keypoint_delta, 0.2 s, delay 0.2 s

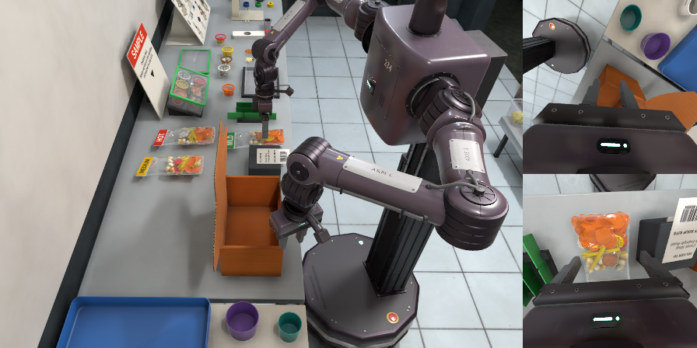R 28 999 1230, 1 98 -20, 3 -20 -98, 110. L 85 836 604, -4 100 9, -90 0 -44, 36. Base. Camera 1078, 1 71 70, 100 -2 0

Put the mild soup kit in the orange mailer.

R502540509500502493499494494 L499500500 B500500500
